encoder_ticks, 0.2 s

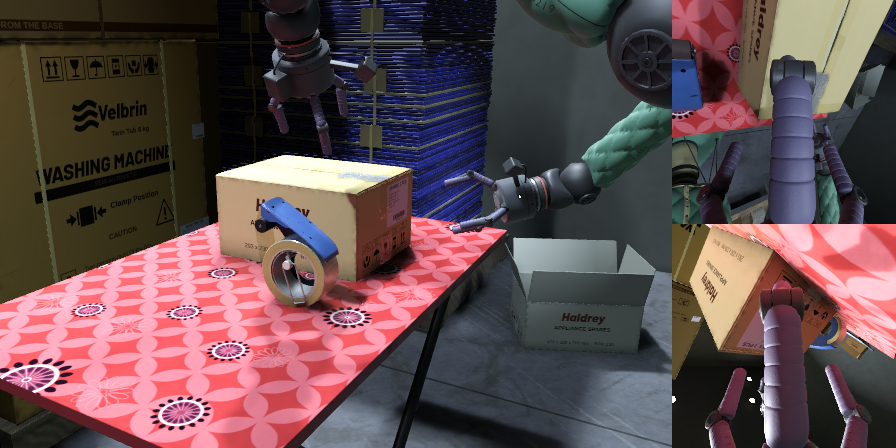R joints 12 57 17 63 81 55 -26, 744 -58 77, 46 86 -23, -44 0 -90, 102. L joints 5 47 -2 54 5 64 62, 753 220 250, 31 -37 -87, 88 -23 41, 102. Torso joints 119. Camera -102 693 392, 82 -49 -29, -51 -86 0
2188,2692,2240,2767,2967,2675,1749,102,2106,2586,2021,2657,2105,2772,2752,102,119

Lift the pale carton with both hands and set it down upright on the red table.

2196,2728,2263,2742,3108,2729,1698,102,2106,2578,2043,2687,2125,2684,2834,102,120
